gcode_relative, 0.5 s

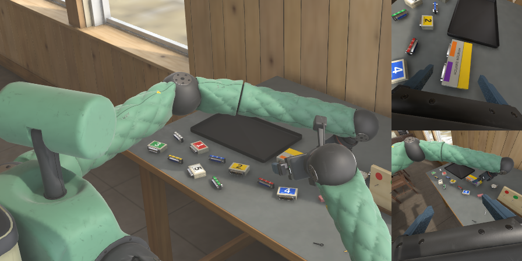R 574 -185 302, 49 73 -47, 85 -52 7, 110. L 935 35 61, -3 70 -72, 100 3 0, 102. Camera -425 -946 1080, 59 65 -48, 71 -70 -7

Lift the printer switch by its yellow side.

T1 G91 G1 X0.0 Y-0.1 Z0.0
T2 G91 G1 X0.1 Y18.3 Z-38.0 A0.0 B0.0 C0.0 S96.0
